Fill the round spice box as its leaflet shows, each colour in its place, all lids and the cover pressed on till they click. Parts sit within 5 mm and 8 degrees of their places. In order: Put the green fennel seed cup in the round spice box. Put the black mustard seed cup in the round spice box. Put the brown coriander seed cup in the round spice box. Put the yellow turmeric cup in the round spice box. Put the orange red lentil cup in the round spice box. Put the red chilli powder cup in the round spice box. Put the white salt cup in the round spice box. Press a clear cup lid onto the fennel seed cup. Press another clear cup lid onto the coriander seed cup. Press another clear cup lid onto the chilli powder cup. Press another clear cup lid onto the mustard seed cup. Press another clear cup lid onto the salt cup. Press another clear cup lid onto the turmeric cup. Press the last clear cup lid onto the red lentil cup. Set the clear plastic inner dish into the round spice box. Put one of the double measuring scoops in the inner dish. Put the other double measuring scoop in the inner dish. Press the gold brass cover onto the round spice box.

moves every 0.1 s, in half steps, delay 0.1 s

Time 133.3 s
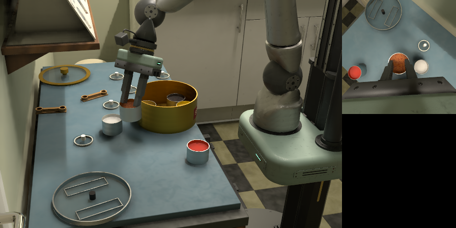C529 R483619490481591464411500546029e576529536

R585476564500466500500
R582484563499470498500
R571498553501478497500
R558510542502486499500
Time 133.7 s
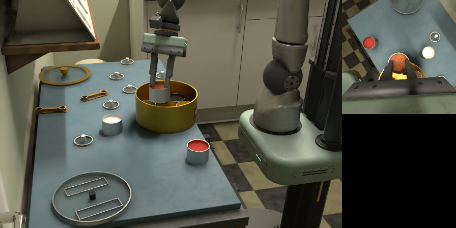C529 R502614503490591460403500524029e592528541

R541516529500492500500
R523516519
R510510508
hold
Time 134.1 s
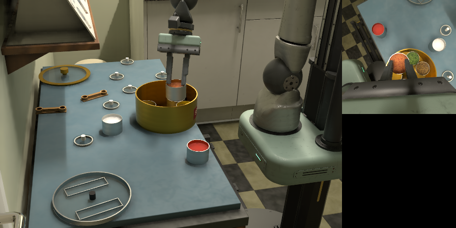C529 R509617509492591460402500519029e597528543

hold
hold
R499514498
R499528498
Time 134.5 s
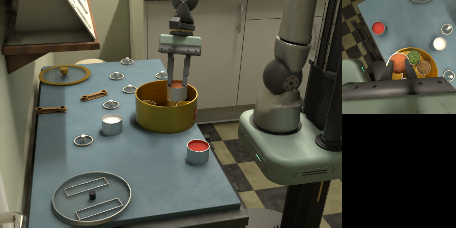C529 R509619509492591460402500519029e596528543

R501536497
R503538498
R502540499
R500540500
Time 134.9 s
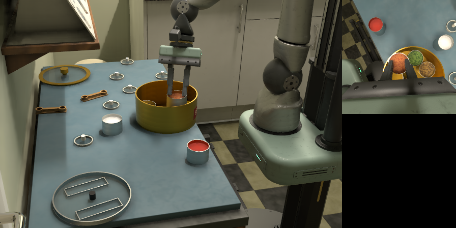C529 R510627508492591460402500519029e592528542

R500540500
R501538502
R501534502
R500530500
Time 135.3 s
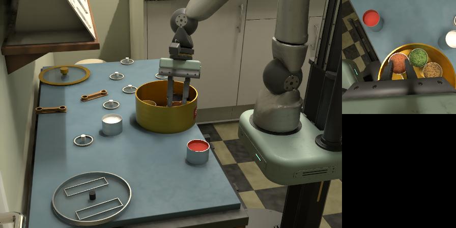C529 R510636508492591460402500519029e586528540

R500522500
R500514500
R500508500
hold
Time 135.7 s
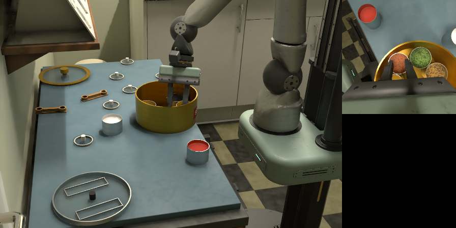C529 R510640508492591460402500519029e584528540

hold
R500502500502500499490
hold
hold
hold
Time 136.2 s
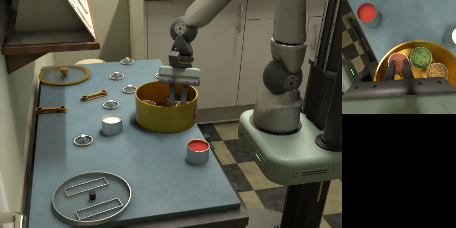C529 R510640508493592460402500519019e583528540

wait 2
R499478503
R500454500
R503436489503500501500
R506434475508500498500
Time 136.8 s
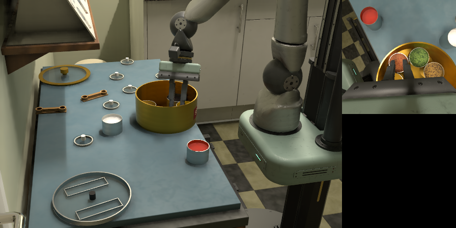C529 R510633508492592461402500519019e590528541

R513450452514498496500
R517476431521498497500
R523500418527500495500
R527518412529502494500
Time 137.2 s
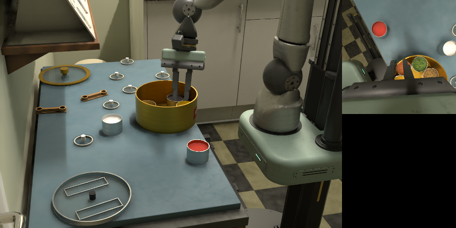C529 R513624496495596473402500518019e591528540

R527530412529500494500
R527536416526500494500
R524534427520500495500
R518530440515500498500
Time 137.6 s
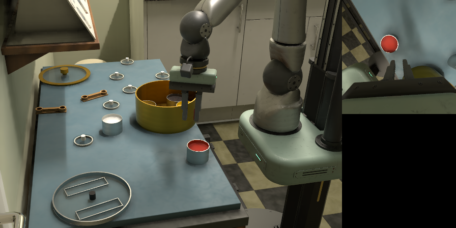C529 R519631477499600495402500518019e578529531

R515520459
R510512473
R504504488500500500500
hold
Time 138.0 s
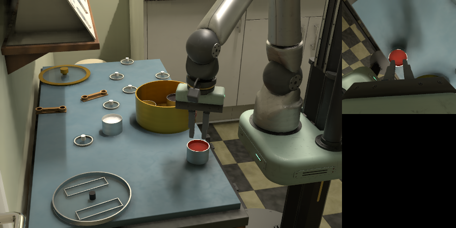C529 R522635469500600500402500518019e574531527

hold
R500510500
R501520497
R501524497
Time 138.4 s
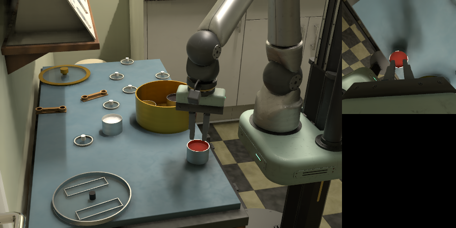C529 R522636469500600500402500518019e573531526

R499522498
R500518500
R500514500
R500510500
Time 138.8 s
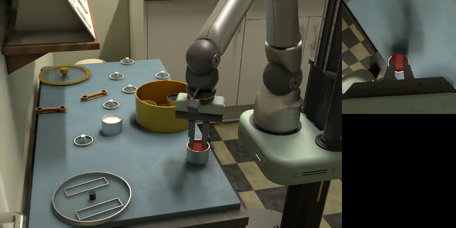C529 R522641468500600500402500518019e571531525

R500506500500500500513
hold
hold
hold
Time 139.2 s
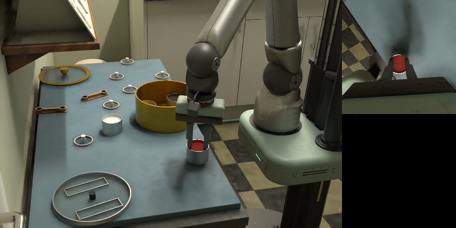C529 R522642468500600500402500518029e570532525

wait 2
R500478504
R497456511
R491436528
R485424546499498498500
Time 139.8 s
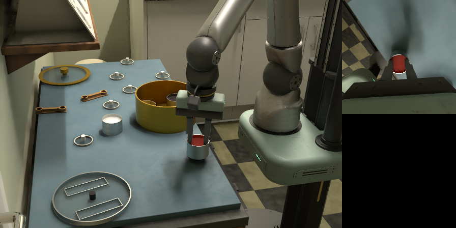C529 R522635470500600500402500518028e576530529

R480428563500492500500
R472440575500488500500
R470454583502488499500
R469464588502486499500
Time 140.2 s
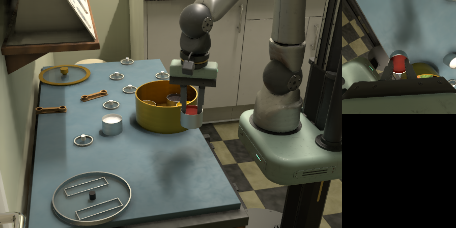C529 R516621485500600499401500512028e585528536

R466472590500486500500
R464480592500486500500
R463488594503486501500
R462494593501488502500
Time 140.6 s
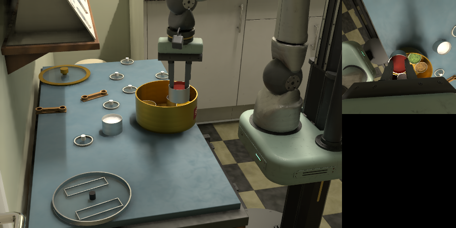C529 R509615506500600500400500501028e588528539

R461502591500488500500
R461508586502490499500
R465514574
R472514559
